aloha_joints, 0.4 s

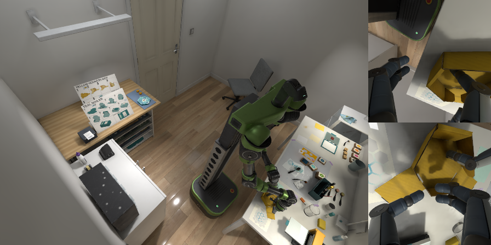R joints -33 14 68 -20 -89 -71, 465 37 813, -9 31 -95, -26 91 32, 19, tips 0 -19 130, 12 18 130, -12 17 130. L joints -26 -19 98 -16 -52 -117, 343 70 790, -8 -33 -94, 90 39 -22, 81, tips 0 50 146, 12 -48 147, -12 -48 147. Torso joints 743. Base. Camera 182 -910 2278, -44 48 -76, 65 75 10
[-0.450, -0.329, 1.705, -0.285, -0.905, -2.035, 0.64, 0.000, 0.050, 0.146, 0.012, -0.048, 0.147, -0.012, -0.048, 0.147, -0.579, 0.250, 1.181, -0.354, -1.553, -1.245, 0.15, 0.000, -0.019, 0.130, 0.012, 0.018, 0.130, -0.012, 0.017, 0.130, 0.743, 0.000, 0.000, 0.000]

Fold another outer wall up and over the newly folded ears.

[-0.436, -0.318, 1.684, -0.259, -0.907, -2.059, 0.71, 0.000, 0.059, 0.145, 0.012, -0.048, 0.147, -0.012, -0.048, 0.147, -0.458, 0.253, 1.179, -0.313, -1.453, -1.526, 0.16, 0.000, -0.019, 0.129, 0.012, 0.018, 0.130, -0.012, 0.018, 0.130, 0.743, 0.000, 0.000, 0.000]
